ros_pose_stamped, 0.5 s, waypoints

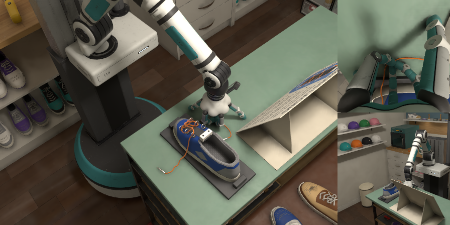R 576 127 7, -1 0 -100, 54 -84 0, 0, tips 0 -6 135, 99 -32 140, 6 4 136, -6 4 137, -99 -31 141. Base. Camera 1087 -420 1114, -48 33 -81, 66 75 -8
pose: {position: {x: 0.5759, y: 0.1275, z: 0.0071}, orientation: {x: -0.959, y: -0.282, z: 0.002, w: 0.002}}
gripper: {position: 0.0000}
thumb: {thumb_x: 0.0000, thumb_y: -0.0064, thumb_z: 0.1355}
index: {index_x: 0.0992, index_y: -0.0321, index_z: 0.1399}
middle: {middle_x: 0.0058, middle_y: 0.0037, middle_z: 0.1364}
ring: {ring_x: -0.0061, ring_y: 0.0043, ring_z: 0.1366}
little: {little_x: -0.0988, little_y: -0.0312, little_z: 0.1408}
base: {forward: 0.0000, left: 0.0000, turn_left: 0.000}

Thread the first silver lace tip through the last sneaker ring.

pose: {position: {x: 0.5605, y: 0.1453, z: 0.0246}, orientation: {x: -0.959, y: -0.282, z: 0.001, w: 0.000}}
thumb: {thumb_x: 0.0000, thumb_y: 0.0012, thumb_z: 0.1290}
index: {index_x: 0.0936, index_y: -0.0305, index_z: 0.1434}
middle: {middle_x: -0.0003, middle_y: -0.0006, middle_z: 0.1318}
ring: {ring_x: 0.0008, ring_y: -0.0001, ring_z: 0.1319}
little: {little_x: -0.1015, little_y: -0.0327, little_z: 0.1383}
base: {forward: 0.0001, left: -0.0001, turn_left: 0.000}
